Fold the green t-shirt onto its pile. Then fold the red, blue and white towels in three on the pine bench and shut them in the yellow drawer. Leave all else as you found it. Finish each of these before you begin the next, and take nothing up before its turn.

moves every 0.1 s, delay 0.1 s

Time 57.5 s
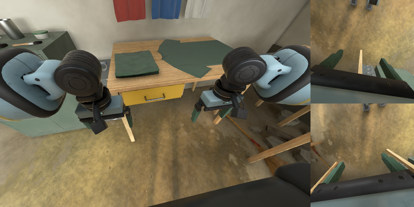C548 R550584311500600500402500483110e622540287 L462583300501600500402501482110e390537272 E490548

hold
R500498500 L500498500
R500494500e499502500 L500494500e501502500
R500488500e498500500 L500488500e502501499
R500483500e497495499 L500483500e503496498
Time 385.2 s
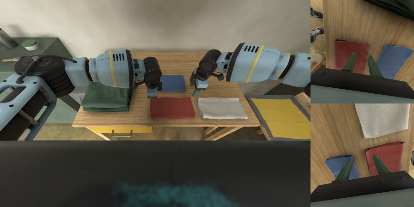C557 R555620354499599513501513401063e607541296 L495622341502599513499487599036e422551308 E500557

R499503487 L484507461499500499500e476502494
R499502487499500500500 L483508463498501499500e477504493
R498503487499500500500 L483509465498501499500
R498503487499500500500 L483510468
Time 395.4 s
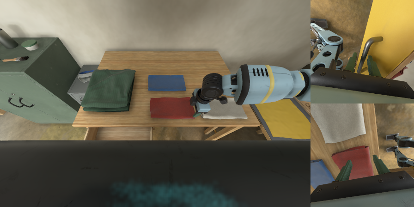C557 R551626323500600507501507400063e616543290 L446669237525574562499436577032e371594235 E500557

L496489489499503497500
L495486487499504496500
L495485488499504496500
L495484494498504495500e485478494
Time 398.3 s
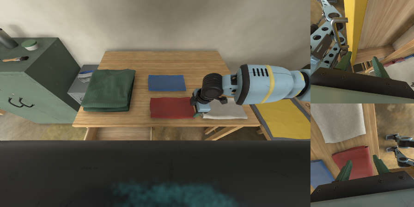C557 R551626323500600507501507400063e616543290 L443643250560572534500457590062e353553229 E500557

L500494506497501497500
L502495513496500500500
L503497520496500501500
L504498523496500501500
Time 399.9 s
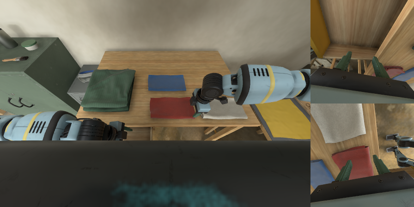C557 R551626323500600507501507400063e616543289 L468635290535592515500484599062e371566273 E500557

L533488530497499511500
L533488530497499511500e553490543
L533489530496499511500
L530492529497499511500
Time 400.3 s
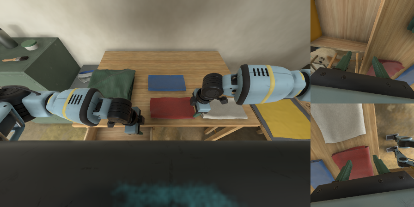C557 R551626323500600507501507400063e616543289 L483630303520598510500490599062e392565294 E500557

L527496528498499510500
L524499527499499508500
L521501526500499506500
L518503524500499505500
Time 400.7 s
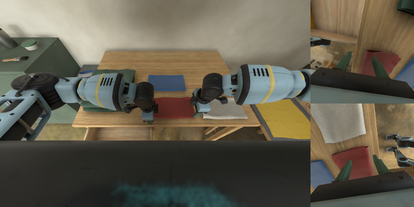C557 R551626323500600507501507400063e616543289 L494628315506600507499494600062e412562304 E500557

L514504520500500504500
L510503514501500503500
L505502509
L502502505
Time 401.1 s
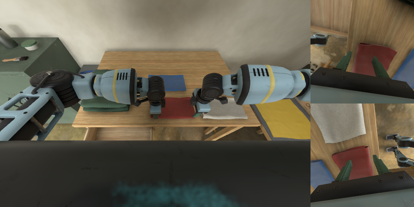C557 R551626323500600507501507400063e616543289 L500630322500600507499493600062e423562306 E500557

L501501501500500500500
hold
L500500500
hold
R499503500 L500503500
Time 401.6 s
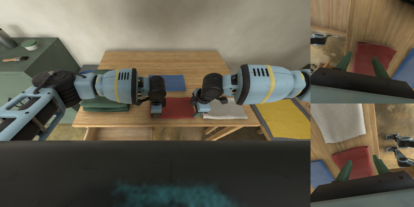C557 R551626323500600507501507400063e616543289 L500630323500600507499493600062e424562307 E500557

R498508500501500500500 L500506500501500500500
R498513500502500500500 L501510500502500500500
R497517500503500500500 L502513501503500500500
R496519499503500500500 L502515501503500500500e504504499
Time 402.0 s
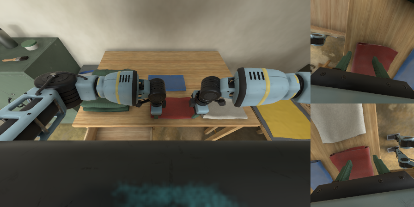C557 R551630323500600509500509400063e616545290 L500633323500600509499491600062e425563306 E500557

R496520500503500500500 L502516501503500500500
R497518500503500500500 L501514501503500500500
R498514500502500500500 L501512500502500500500
R498508500 L501507500
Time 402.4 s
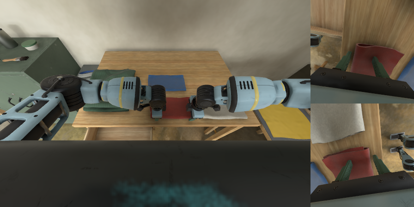C557 R549638323500599513500513401063e614550291 L501640324500599513499487599062e426566306 E500557

R499504500 L501503500501500500500
hold
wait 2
L500501500
R500501500 L500502500
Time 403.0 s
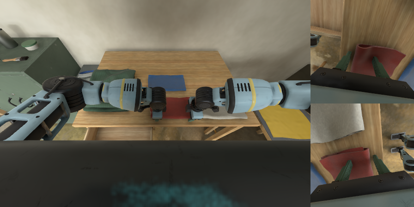C557 R549640323500599514501514401063e613551291 L501641324500599514499486599062e427567305 E500557

R500502500 L500503500
L500503500
R500501500
R500501500500500500493 L500502501500500500493
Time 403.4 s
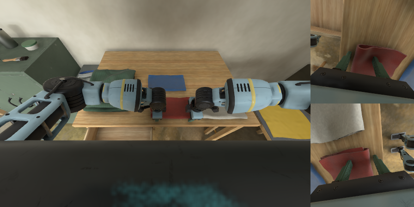C557 R549640323500599514501514401063e613551291 L501642324500599514499486599062e427567305 E500557

R500501501
R500501503500500500486 L500502503500500500492
R500500504 L500502504
R500500505500500500490 L500501504499500500490
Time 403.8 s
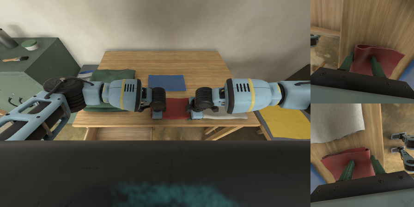C557 R549640324500599514501514401049e613552292 L501642324500599515499485599048e427567305 E500557

R500501506500500500490 L499501505499500500490
R500501504500500500495 L499502504499500500495
R500501504 L499502505
R500501504500500500493 L499502504500500501493
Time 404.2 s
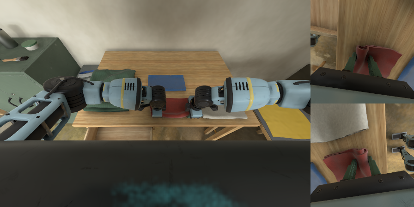C557 R549640326500599514501514401034e612552292 L501642326500599514499486599034e427567306 E500557

R500501505 L499502505
R500501505500500500490 L499502504500500500490
R500501505500500500490 L499502505500500500490
R501501504500500500481 L499503504499500500481
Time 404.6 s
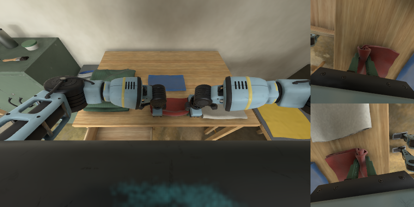C557 R549640328500599514501514401019e612552293 L501641328500599515499485599019e428567306 E500557

R501501504 L499502504
R501503503 L498504503
R501502502 L498504503
L498503502
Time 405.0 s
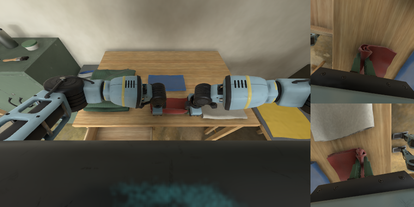C557 R549640329500599514501514401011e611552293 L501641329501599514499486599012e428566306 E500557

hold
hold
hold
R501500502 L498502502
R501496502 L498499502500500501500
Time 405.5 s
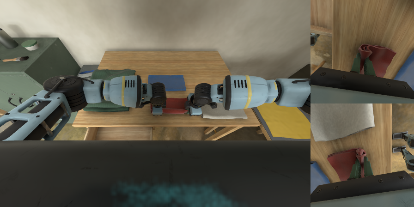C557 R549640329500599514501514401011e611552293 L501641329501599514499486599012e428566306 E500557

R501489503499500499500 L499493502
R501483504 L499487503
R501478504 L499480503
R501475505 L499476504
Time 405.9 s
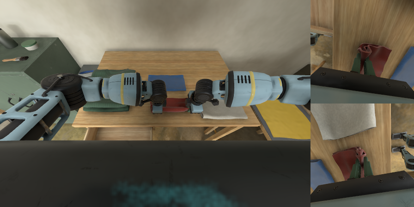C557 R549634330500599514501514401010e612549293 L501636330500599514499486599011e428565306 E500557

R501474506 L499475505
R501474507 L500474506
R500474507e501484500 L500474506
R500475505 L500474505
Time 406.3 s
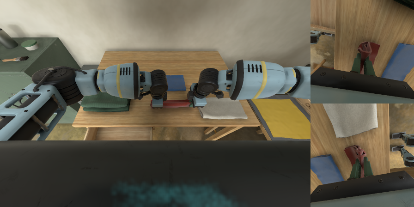C557 R549623333500599514501514401010e613544292 L501625332500599514499486599011e426559307 E500557

R499475502 L498474502e499483503
R498475500 L498475500
R498478498 L497478497
R498482496 L497482495
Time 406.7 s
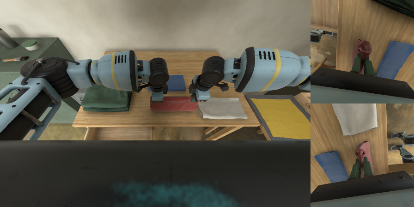C557 R548612333500599514501514401010e614538292 L501614333500599514499486599011e426553309 E500557

R498487496 L497487496
R499491498 L499492498
L500497499
hold
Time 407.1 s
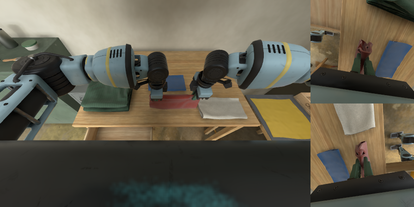C557 R548607332500599514501514401010e614536291 L500609332500599514499486599011e424550309 E500557

hold
L499500500
hold
R500500499
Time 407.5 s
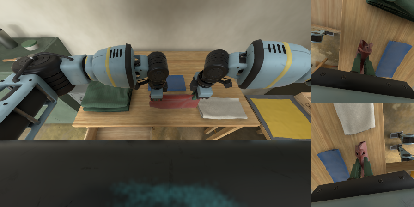C557 R548607332500599513501513401010e614535291 L500609331500599514499486599011e424550309 E500557

hold
R500500500
hold
hold
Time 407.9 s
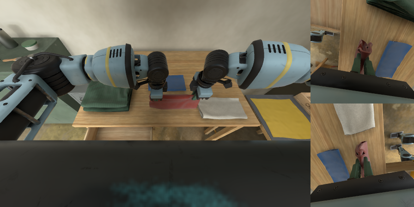C557 R547607332500599513501513401010e614535291 L500609332500599514499486599011e424550309 E500557

hold
hold
hold
hold
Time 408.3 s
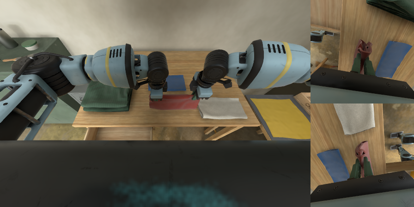C557 R547607332500599513501513401010e614535291 L500609332500599514499486599011e424550309 E500557

hold
hold
hold
hold
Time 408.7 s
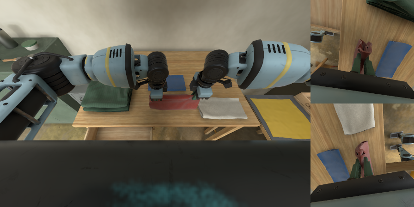C557 R547607332500599513501513401010e614536291 L500609332500599514499486599011e424550309 E500557

hold
hold
hold
hold
